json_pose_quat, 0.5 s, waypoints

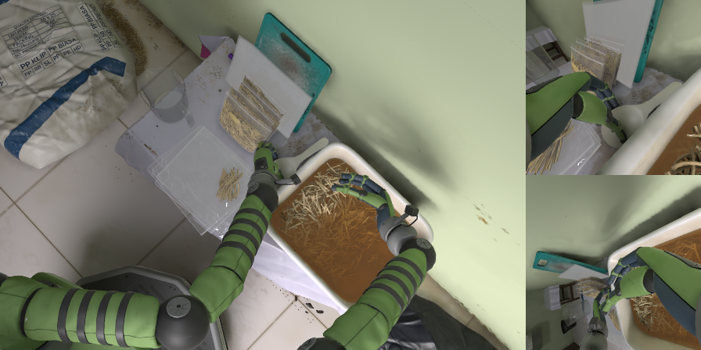R 779 -97 202, -27 95 -16, 72 9 -69, 42, tips 15 12 146, 23 69 144, 6 69 143. L 734 74 18, 28 -13 -95, -42 -91 0, 52, tips 15 -7 146, 23 -74 144, 6 -75 144. Camera 448 -142 1447, 17 15 -97, 70 -71 1
{"right": {"position": [0.779, -0.097, 0.202], "rotation": [0.626, -0.655, -0.389, -0.168], "gripper": 0.042, "thumb": [0.015, 0.012, 0.146], "index": [0.023, 0.069, 0.144], "middle": [0.006, 0.069, 0.143]}, "left": {"position": [0.734, 0.074, 0.018], "rotation": [0.034, 0.964, -0.214, 0.153], "gripper": 0.052, "thumb": [0.015, -0.007, 0.146], "index": [0.023, -0.074, 0.144], "middle": [0.006, -0.075, 0.144]}}

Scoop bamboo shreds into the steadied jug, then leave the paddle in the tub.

{"right": {"thumb": [0.015, 0.013, 0.146]}, "left": {"position": [0.734, 0.071, 0.018], "rotation": [0.033, 0.965, -0.211, 0.152], "gripper": 0.021, "thumb": [0.015, -0.028, 0.148], "index": [0.022, -0.060, 0.141], "middle": [0.006, -0.065, 0.142]}}
